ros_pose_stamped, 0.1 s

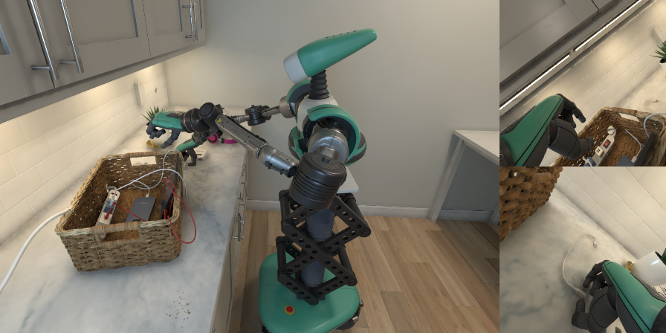R 577 -78 911, 6 0 -100, 100 -3 6, 13, tips 17 27 106, 17 66 107, 6 43 74, -10 40 66, -21 39 60. L 555 229 1164, 55 -15 -82, -79 23 -57, 17, tips 15 -24 125, 15 -69 125, 6 -44 74, -10 -40 66, -22 -39 59. Base. Camera 236 1007 1494, 4 -88 -47, -100 -5 1
right_pose: {position: {x: 0.5767, y: -0.0776, z: 0.9107}, orientation: {x: 0.718, y: 0.695, z: 0.021, w: 0.022}}
right_gripper: {position: 0.0130}
right_thumb: {thumb_x: 0.0170, thumb_y: 0.0267, thumb_z: 0.1063}
right_index: {index_x: 0.0174, index_y: 0.0662, index_z: 0.1074}
right_middle: {middle_x: 0.0060, middle_y: 0.0433, middle_z: 0.0740}
right_ring: {ring_x: -0.0098, ring_y: 0.0399, ring_z: 0.0659}
right_little: {little_x: -0.0214, little_y: 0.0391, little_z: 0.0596}
left_pose: {position: {x: 0.5550, y: 0.2290, z: 1.1641}, orientation: {x: -0.575, y: 0.761, z: -0.238, w: 0.183}}
left_gripper: {position: 0.0167}
left_thumb: {thumb_x: 0.0148, thumb_y: -0.0245, thumb_z: 0.1247}
left_index: {index_x: 0.0154, index_y: -0.0687, index_z: 0.1250}
left_middle: {middle_x: 0.0064, middle_y: -0.0436, middle_z: 0.0740}
left_ring: {ring_x: -0.0098, ring_y: -0.0404, ring_z: 0.0661}
left_little: {little_x: -0.0216, little_y: -0.0392, little_z: 0.0593}
base: {forward: 0.0000, left: 0.0000, turn_left: 0.000}

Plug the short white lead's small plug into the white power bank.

right_pose: {position: {x: 0.5764, y: -0.0786, z: 0.9051}, orientation: {x: 0.718, y: 0.695, z: 0.021, w: 0.022}}
right_gripper: {position: 0.0145}
right_thumb: {thumb_x: 0.0168, thumb_y: 0.0257, thumb_z: 0.1068}
right_index: {index_x: 0.0166, index_y: 0.0678, index_z: 0.1078}
right_middle: {middle_x: 0.0059, middle_y: 0.0433, middle_z: 0.0739}
right_ring: {ring_x: -0.0099, ring_y: 0.0402, ring_z: 0.0658}
right_little: {little_x: -0.0209, little_y: 0.0387, little_z: 0.0597}
left_pose: {position: {x: 0.5547, y: 0.2286, z: 1.1644}, orientation: {x: -0.575, y: 0.761, z: -0.238, w: 0.183}}
left_gripper: {position: 0.0168}
left_index: {index_x: 0.0153, index_y: -0.0689, index_z: 0.1250}
left_middle: {middle_x: 0.0063, middle_y: -0.0440, middle_z: 0.0741}
left_ring: {ring_x: -0.0098, ring_y: -0.0404, ring_z: 0.0662}
left_little: {little_x: -0.0214, little_y: -0.0393, little_z: 0.0594}
base: {forward: -0.0001, left: -0.0001, turn_left: 0.000}
